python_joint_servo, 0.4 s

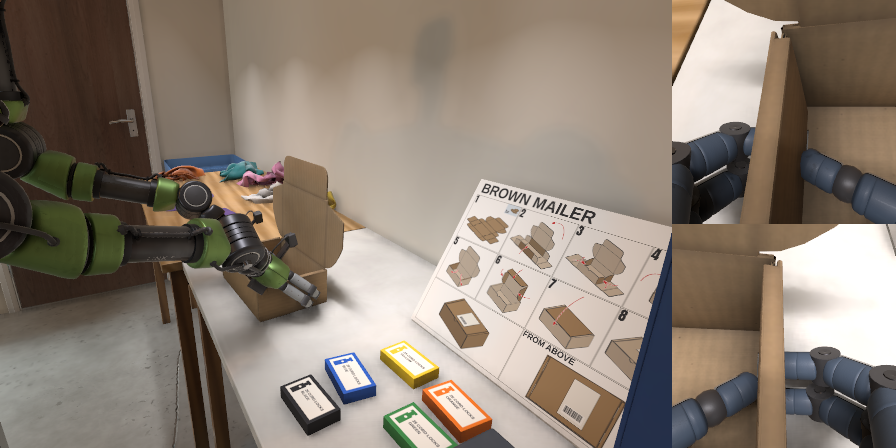R joints -15 -12 86 38 -36 59, 502 -111 802, 70 -14 -70, 2 -98 21, 6, tips 0 -22 128, 12 2 131, -12 -1 130. L joints -13 -11 84 32 -37 63, 511 133 796, 68 21 -70, 1 -96 -28, 3, tips 0 16 126, 12 -6 131, -12 -2 130. Torso joints 737. Base. Camera 139 -773 1222, 51 80 -32, 84 -54 -1
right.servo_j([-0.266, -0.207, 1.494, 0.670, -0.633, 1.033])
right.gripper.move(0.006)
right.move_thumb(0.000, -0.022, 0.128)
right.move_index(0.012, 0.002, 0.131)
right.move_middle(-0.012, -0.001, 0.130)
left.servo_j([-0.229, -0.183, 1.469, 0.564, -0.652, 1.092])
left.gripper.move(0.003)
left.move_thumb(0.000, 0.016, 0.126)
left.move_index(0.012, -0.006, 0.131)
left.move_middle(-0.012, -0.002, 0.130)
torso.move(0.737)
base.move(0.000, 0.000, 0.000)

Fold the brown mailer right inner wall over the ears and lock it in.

right.servo_j([-0.323, -0.214, 1.461, 0.604, -0.506, 1.077])
right.gripper.move(0.012)
right.move_thumb(0.000, -0.027, 0.129)
right.move_index(0.012, 0.006, 0.131)
right.move_middle(-0.012, 0.002, 0.130)
left.servo_j([-0.227, -0.195, 1.467, 0.595, -0.642, 1.046])
left.gripper.move(0.009)
left.move_thumb(0.000, 0.020, 0.126)
left.move_index(0.012, -0.010, 0.131)
left.move_middle(-0.012, -0.006, 0.129)
torso.move(0.735)
